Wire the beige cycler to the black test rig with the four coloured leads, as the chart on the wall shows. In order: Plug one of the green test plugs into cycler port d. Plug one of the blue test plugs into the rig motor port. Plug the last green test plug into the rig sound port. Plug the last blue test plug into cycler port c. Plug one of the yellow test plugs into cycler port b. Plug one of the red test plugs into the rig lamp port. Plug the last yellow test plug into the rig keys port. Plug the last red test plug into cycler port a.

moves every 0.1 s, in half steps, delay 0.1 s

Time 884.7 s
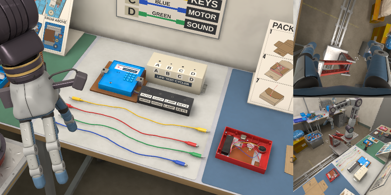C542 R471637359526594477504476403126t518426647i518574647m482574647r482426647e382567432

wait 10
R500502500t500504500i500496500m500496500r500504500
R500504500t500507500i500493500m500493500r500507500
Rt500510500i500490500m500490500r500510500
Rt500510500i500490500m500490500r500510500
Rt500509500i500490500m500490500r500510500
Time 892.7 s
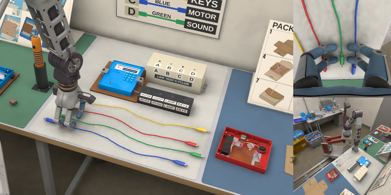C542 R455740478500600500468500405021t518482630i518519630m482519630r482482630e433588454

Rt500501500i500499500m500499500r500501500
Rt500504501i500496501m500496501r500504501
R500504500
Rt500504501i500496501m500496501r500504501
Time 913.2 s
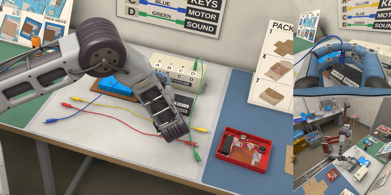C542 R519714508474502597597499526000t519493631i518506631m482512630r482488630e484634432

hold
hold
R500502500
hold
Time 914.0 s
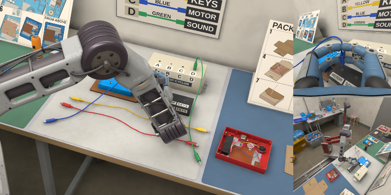C542 R518716511474500597597500526000t519493631i518506631m482512630r482488630e484637434

R500506500501500503500
R501512498500500504500
R499516497499500506500
R499514497499500506500
R500512500
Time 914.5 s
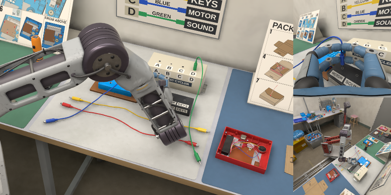C542 R518718510474500597597502526000t519493631i518506631m482512630r482488630e485638434

R500508500
R499508502
R498508503
R501510503
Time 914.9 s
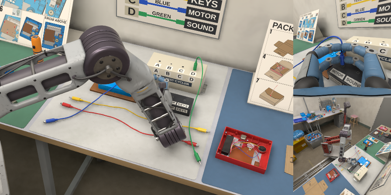C542 R518720510474499597597504526000t519493631i518506631m482512630r482488630e486640434

R501510498
R501508498
hold
hold
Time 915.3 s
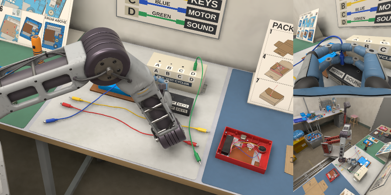C542 R518721510474499597597504526000t519493631i518506631m482511630r482488630e486641434

hold
R500510500501500498500
R498514499
R498518499500500496500
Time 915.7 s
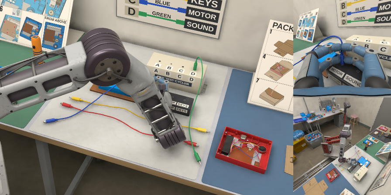C542 R518722510474499597597503526000t519493631i518506631m482511629r482488630e486642434

R498520499499500495500
R500516500500500496500
hold
hold
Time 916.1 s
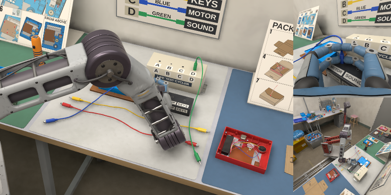C542 R518723510474500597597500526000t519493631i518506631m482511629r482488630e486643434

R497512501
hold
hold
R500508500
R500504500
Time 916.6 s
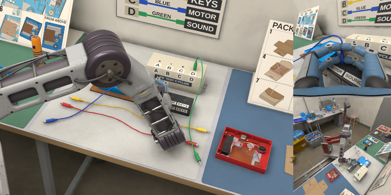C542 R518723510474500597597500526000t519493631i518506631m482511629r482488630e486643435

R500502500t500502497i500495496m500496498r500505497
Rt500496499i500503499m500501500r500501500
Rt500492500i500509500m500504501r500497501
Rt500493500i500510500m500504501r500497501
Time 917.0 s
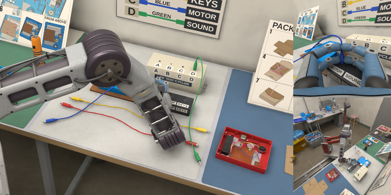C542 R518723510474500597597500526000t519491630i518507630m482512630r482488630e486643434

R500502500m500504501r500497501
Ri500503500m500502500
Rm500501500
R501500498
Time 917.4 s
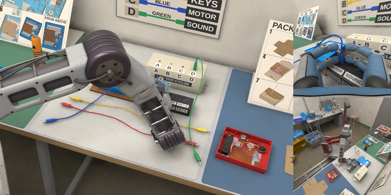C542 R518723510474500597597500526014t519485630i518515630m482515630r482485631e486643434

R503498488
R506494475498500499500t500498500i500502500m500502500r500498499
R512482458491500499500t500497500i500503500m500503500r500497499
R517472445481498500500r500497500
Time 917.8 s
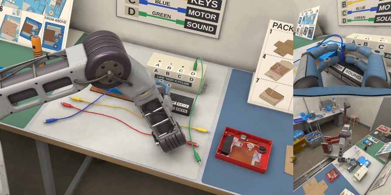C542 R519722505474502597597501526017t519483630i518516630m482517630r482483630e487640431

R523470444473494498500
R524476449468490495500
R525482452466490491500
R525484455464492490500
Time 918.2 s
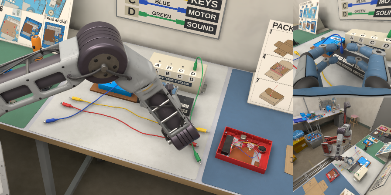C542 R523718495470520593595503530020t519482630i518518630m482518630r482482631e485632425

R527486456464492490500
R527486456464494490500
R528486458463496487500
R527488460463498487500
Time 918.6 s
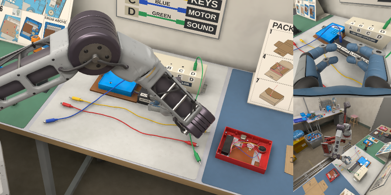C542 R530715484470549582594504533020t519482630i518518630m482518630r482482631e480620420

R528490458463498487500
R528490458466500486500
R528492458466500486500
R528496458464502485500
